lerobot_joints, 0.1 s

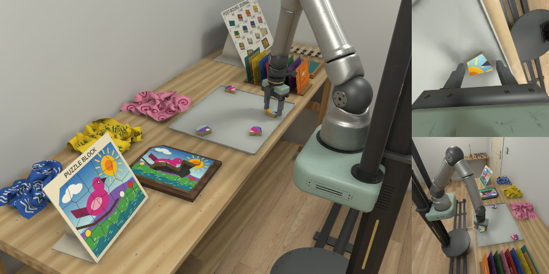R joints 28 36 -11 124 18 21 60, 370 -253 831, 0 0 -100, -91 40 0, 63. Torso joints 541. Base. Camera -132 1209 1651, 41 -74 -53, -87 -49 1
{"j1.pos": 27.6, "j2.pos": 36.3, "j3.pos": -11.3, "j4.pos": 123.6, "j5.pos": 18.2, "j6.pos": 21.3, "j7.pos": 60.0, "grip.pos": 58, "t1.pos": 541.4, "forward.pos": 0.0, "left.pos": 0.0, "turn_left.pos": 0.0}

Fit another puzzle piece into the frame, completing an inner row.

{"j1.pos": 27.6, "j2.pos": 36.3, "j3.pos": -11.3, "j4.pos": 123.6, "j5.pos": 18.2, "j6.pos": 21.3, "j7.pos": 60.0, "grip.pos": 41, "t1.pos": 541.4, "forward.pos": 0.0, "left.pos": 0.0, "turn_left.pos": 0.0}
